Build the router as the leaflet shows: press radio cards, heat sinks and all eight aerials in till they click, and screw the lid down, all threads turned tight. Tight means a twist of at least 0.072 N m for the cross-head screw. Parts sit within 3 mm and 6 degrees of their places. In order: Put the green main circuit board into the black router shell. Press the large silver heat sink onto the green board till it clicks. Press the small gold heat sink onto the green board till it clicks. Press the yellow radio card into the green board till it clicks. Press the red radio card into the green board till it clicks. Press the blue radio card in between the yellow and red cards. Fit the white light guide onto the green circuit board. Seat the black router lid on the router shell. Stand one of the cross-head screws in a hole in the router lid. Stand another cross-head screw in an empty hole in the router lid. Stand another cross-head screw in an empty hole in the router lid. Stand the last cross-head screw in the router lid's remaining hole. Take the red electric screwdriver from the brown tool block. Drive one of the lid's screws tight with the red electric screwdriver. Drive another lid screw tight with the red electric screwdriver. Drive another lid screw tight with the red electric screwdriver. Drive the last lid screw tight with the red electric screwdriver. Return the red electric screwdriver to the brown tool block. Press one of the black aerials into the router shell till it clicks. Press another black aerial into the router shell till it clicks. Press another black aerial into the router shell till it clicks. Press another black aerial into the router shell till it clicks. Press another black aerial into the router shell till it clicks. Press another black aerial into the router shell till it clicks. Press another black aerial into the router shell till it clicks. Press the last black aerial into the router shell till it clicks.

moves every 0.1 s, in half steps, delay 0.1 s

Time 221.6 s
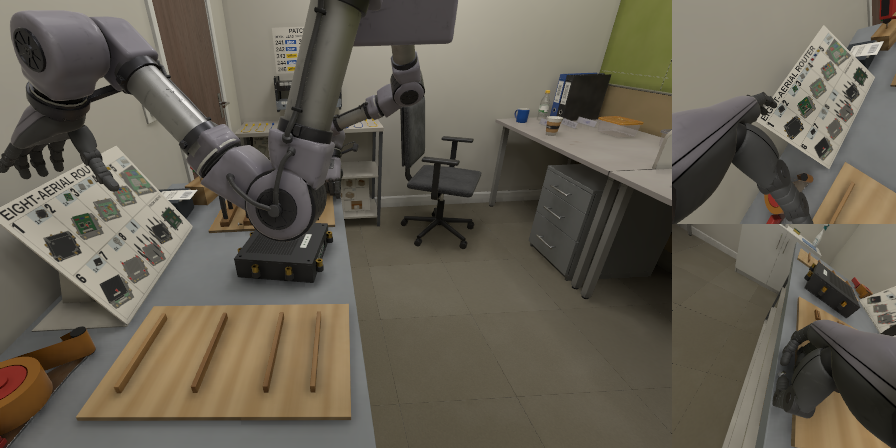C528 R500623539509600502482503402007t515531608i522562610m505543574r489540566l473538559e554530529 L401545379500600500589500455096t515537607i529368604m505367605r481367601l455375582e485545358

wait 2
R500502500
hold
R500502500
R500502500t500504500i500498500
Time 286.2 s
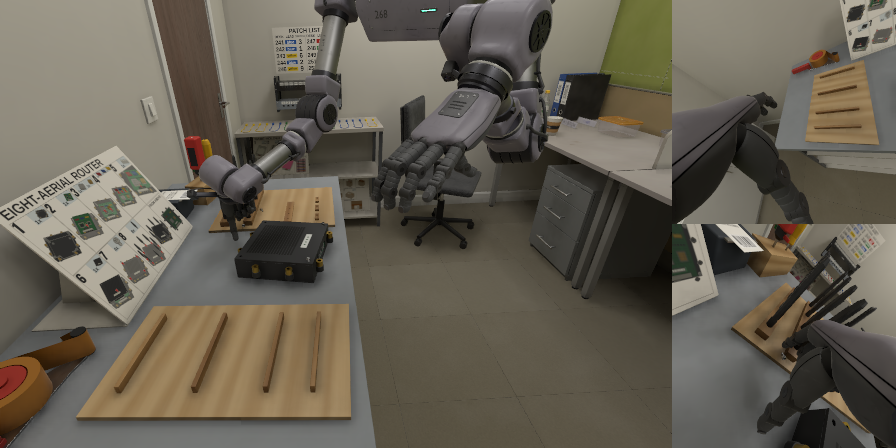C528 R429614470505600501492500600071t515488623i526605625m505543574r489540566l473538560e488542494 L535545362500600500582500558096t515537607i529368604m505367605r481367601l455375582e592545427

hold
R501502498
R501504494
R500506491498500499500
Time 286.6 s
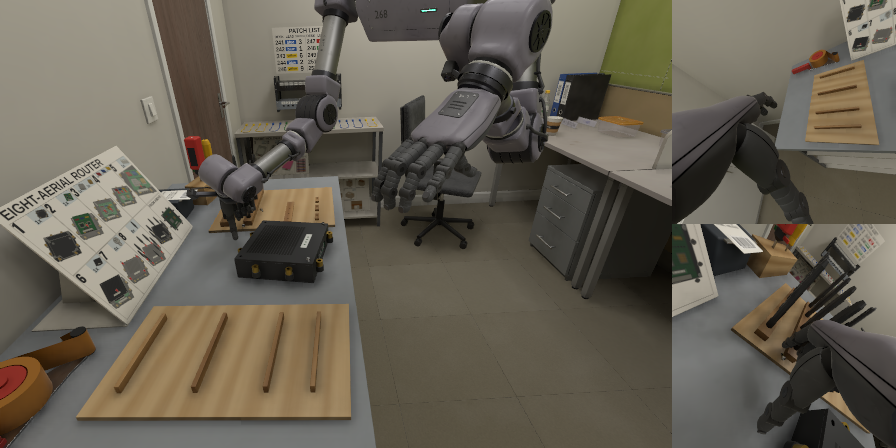C528 R429614470505600501492499600071t515488623i526605625m505543574r489540566l473538560e488542494 L535545362500600500582500558096t515537607i529368604m505367605r481367601l455375582e592545427

R500508491
R499508493
R501508494
R502510496
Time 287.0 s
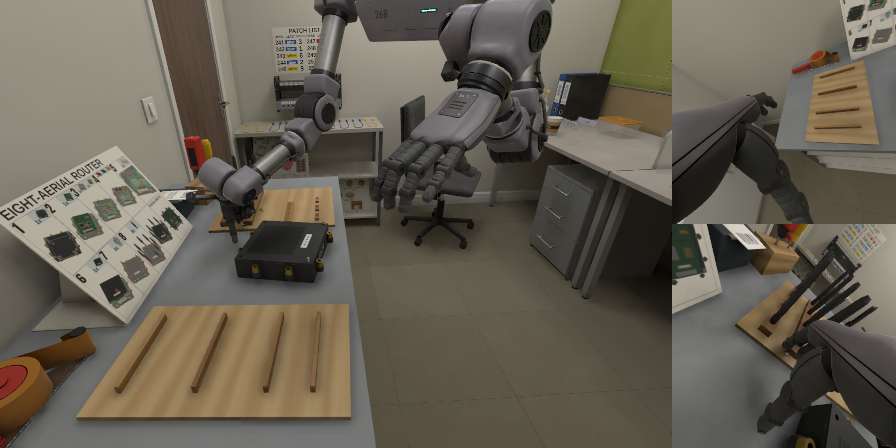C528 R429616468505600500492500600071t515488623i526605625m505543574r489540566l473538560e487541492 L535545362500600500582500558096t515537607i529368604m505367605r481367601l455375582e592545427

R502510496
R502506496500502500500
R504502495500504500500
R506500496500508500500
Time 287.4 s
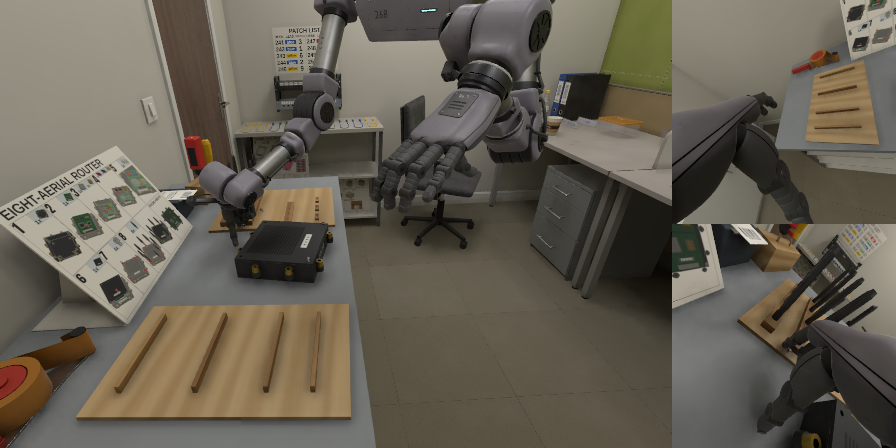C528 R429617467505600500493500600071t515488623i526605625m505543574r489540566l473538560e486540491 L535545362500600500582500558096t515537607i529368604m505367605r481367601l455375582e592545427

R506500496500510500500
R504500495500512500500
R504500495500512500500
R503500497500512500500
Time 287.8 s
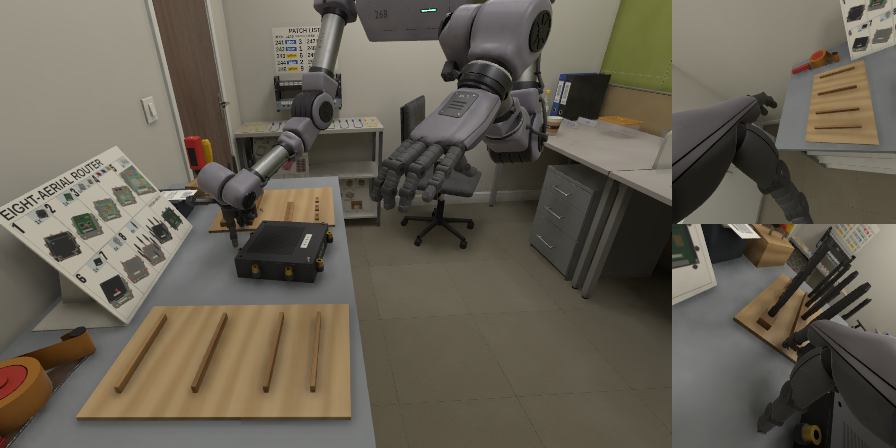C528 R430617466505600500501500600071t515488623i526605625m505543574r489540566l473538560e485539489 L535545362500600500582500558096t515537607i529368604m505367605r481367601l455375582e592545427

R503500499500514500500
R502500501500512500500
R504500500500510500500
R506500501500508500500
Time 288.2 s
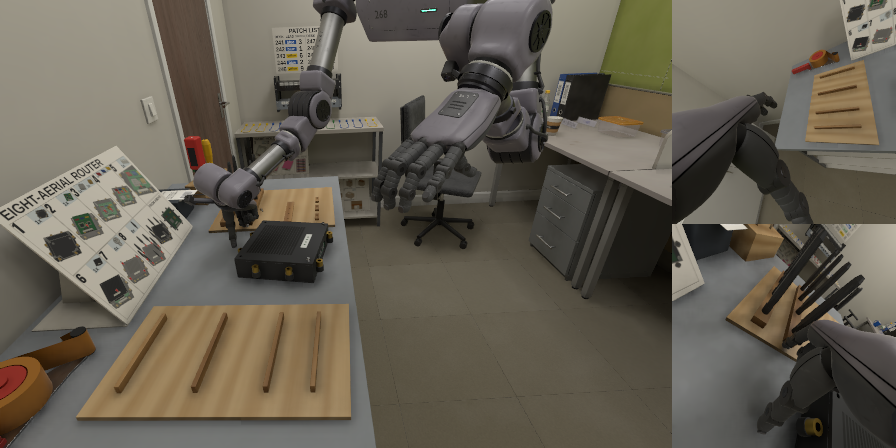C528 R431617466505600500510500600071t515488623i526605625m505543574r489540566l473538560e484538488 L535545362500600500582500558096t515537607i529368604m505367605r481367601l455375582e592545427

R506500501498508499500
hold
hold
hold
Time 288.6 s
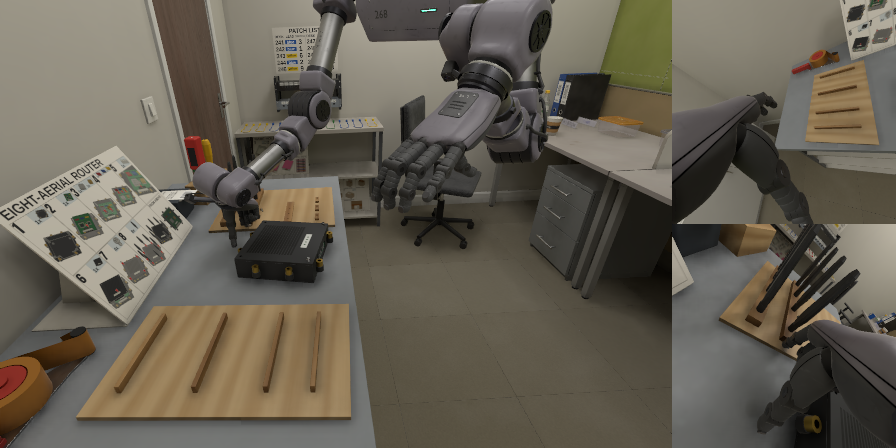C528 R432617466505600499514501599071t515488623i526605625m505543574r489540566l473538560e484539489 L535545362500600500582500558096t515537607i529368604m505367605r481367601l455375582e592545427

hold
R504502500501502498500
R506502501502504496500
R507502499501502494500
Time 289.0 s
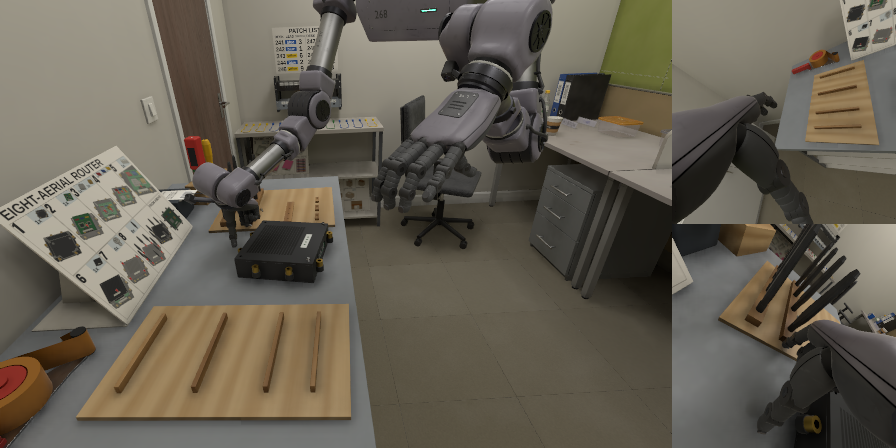C528 R432617466506600499515500599071t515488623i526605625m505543574r489540566l473538560e483538488 L535545362500600500582500558096t515537607i529368604m505367605r481367601l455375582e592545427

R507500499498502495500
R506500501498500495500
R505500502
R503498499499500497500
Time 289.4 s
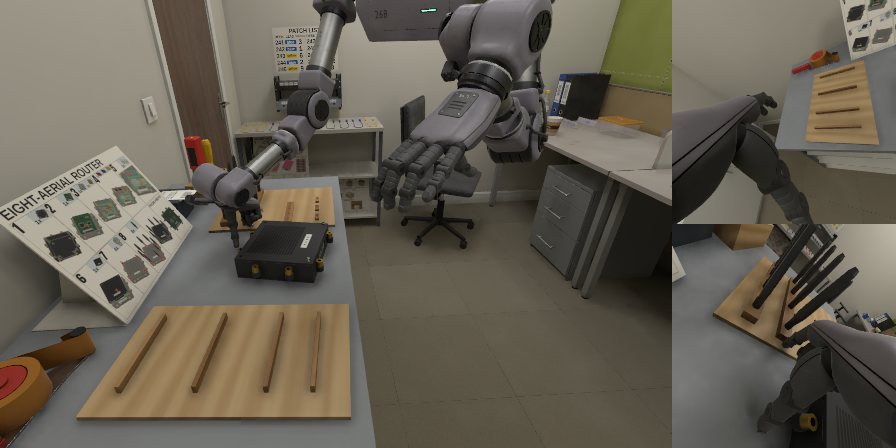C528 R434617466510599499515500599071t515488623i526605625m505543574r489540566l473538560e483538488 L535545362500600500582500558096t515537607i529368604m505367605r481367601l455375582e592545427

R500496496i500499500
R493486497
R492476499
R492468503i500501500
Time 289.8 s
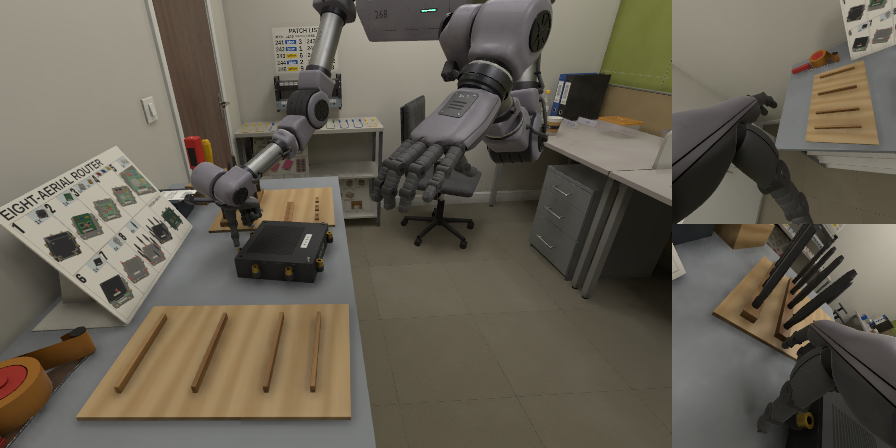C528 R433615465511599498516500599071t515488623i526604625m505543574r489540566l473538560e483538489 L535545362500600500582500558096t515537607i529368604m505367605r481367601l455375582e592545427

R491464505
R494476504
hold
hold
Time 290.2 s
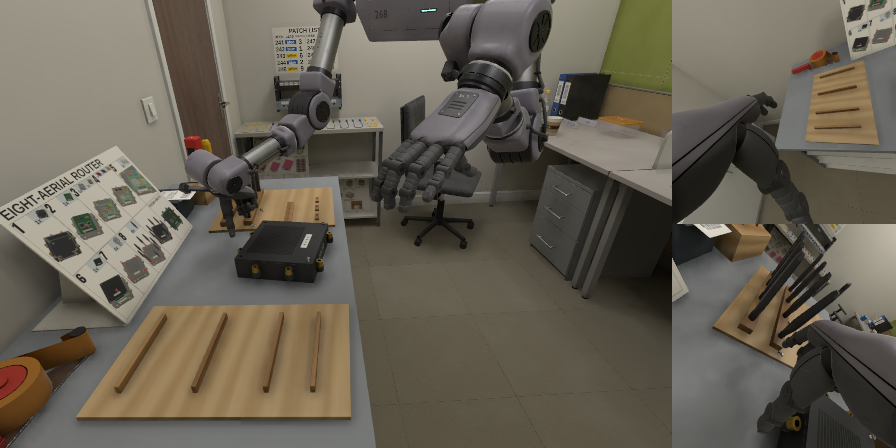C528 R432609466511599498516500599071t515488623i526605625m505543574r489540566l473538560e484539490 L535545362500600500582500558096t515537607i529368604m505367605r481367601l455375582e592545427

R504500502500502500500t501501500i500499500
R507500503501504503500t501502501i500498501
R507502503501506503500t500509502i499492502m500500498r500500498l500500498
R507502503t500506501i500496501m500500501r500499500l500499500
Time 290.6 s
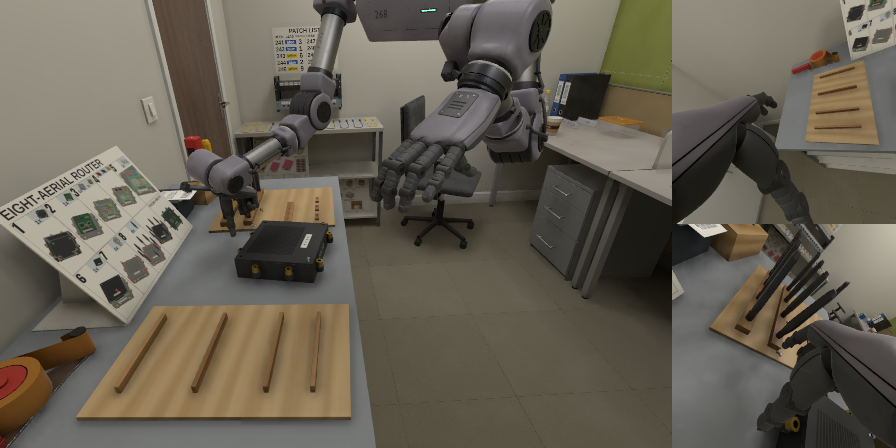C528 R433609467509600498518500598067t515491624i526602626m505543574r489540566l473538559e484540491 L535545362500600500582500558096t515537607i529368604m505367605r481367601l455375582e592545427

R507500505502504501500t500506500i500495500m500500501r500500501l500500501
R508500506502504501500t500504500i500497500r500500501l500500501
R507502505499504502500t500504500i500497500
R505502504499504502500t500504500i500496500
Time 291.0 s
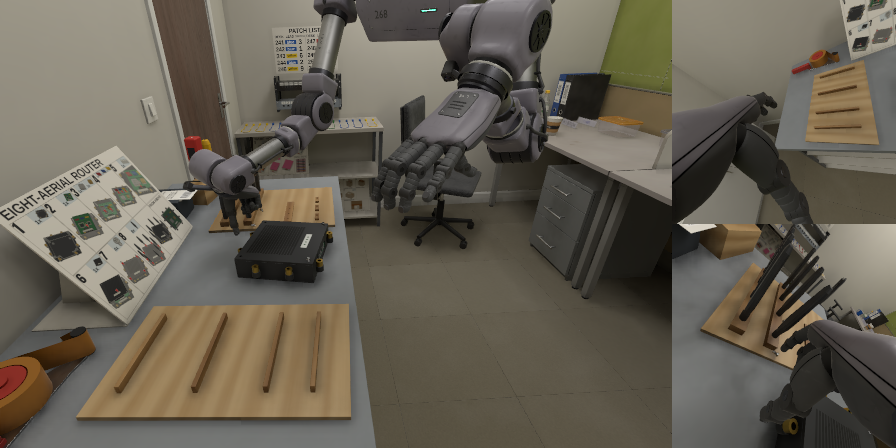C528 R435610468508600499521500598057t515498624i525596626m505543574r489540566l473538560e486541492 L535545362500600500582500558096t515537607i529368604m505367605r481367601l455375582e592545427

R504502506501504503500t500505500
R504502506501504503500t500505499i500496499
R506502507500504500500t500505497i500497500
R506502507500506500500t500505494i500496498
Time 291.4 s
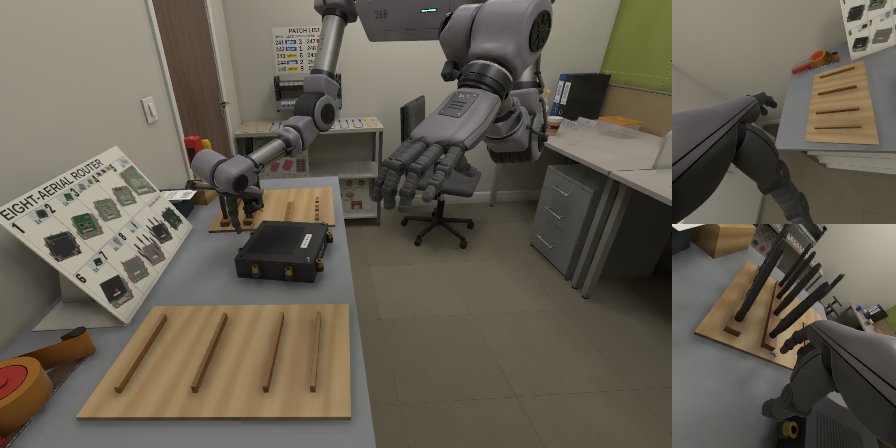C528 R436610469507600499524500597048t516505624i525591626m505543574r489540566l473538560e487542494 L535545362500600500582500558096t515537607i529368604m505367605r481367601l455375582e592545427

R503502508t500504493i500495495
R503502508501504503500t500504493i500495493
R505502509501504503500t500504493i500496493
R505504509502504501500t500505493i500496493
